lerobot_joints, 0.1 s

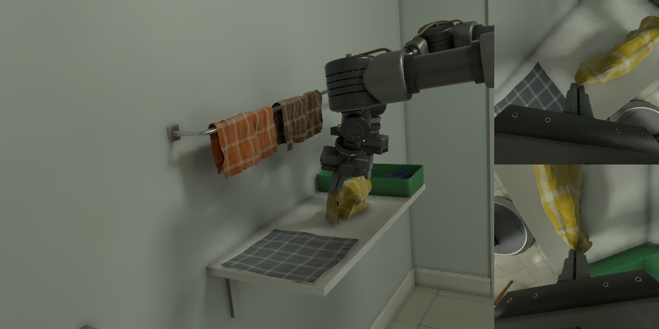R joints 92 11 -110 73 -69 1 69, 618 -125 920, 11 0 -99, 99 -10 11, 2. L joints 86 15 -100 87 -61 -25 101, 632 60 929, 43 -16 -89, -77 -57 -27, 2. Torso joints 784. Base. Camera 41 1253 1339, 57 -79 -23, -82 -56 -12
{"right_j1.pos": 91.9, "right_j2.pos": 10.8, "right_j3.pos": -109.6, "right_j4.pos": 73.0, "right_j5.pos": -69.0, "right_j6.pos": 1.4, "right_j7.pos": 69.2, "right_grip.pos": 2, "left_j1.pos": 85.6, "left_j2.pos": 14.5, "left_j3.pos": -99.9, "left_j4.pos": 86.5, "left_j5.pos": -60.6, "left_j6.pos": -24.6, "left_j7.pos": 100.9, "left_grip.pos": 2, "t1.pos": 784.2, "forward.pos": 0.0, "left.pos": 0.0, "turn_left.pos": 0.0}

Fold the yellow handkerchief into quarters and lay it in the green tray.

{"right_j1.pos": 93.1, "right_j2.pos": 11.9, "right_j3.pos": -109.4, "right_j4.pos": 75.3, "right_j5.pos": -68.8, "right_j6.pos": -0.1, "right_j7.pos": 68.7, "right_grip.pos": 3, "left_j1.pos": 88.1, "left_j2.pos": 12.8, "left_j3.pos": -100.6, "left_j4.pos": 84.3, "left_j5.pos": -63.4, "left_j6.pos": -19.8, "left_j7.pos": 94.8, "left_grip.pos": 0, "t1.pos": 784.2, "forward.pos": 0.0, "left.pos": 0.0, "turn_left.pos": 0.0}
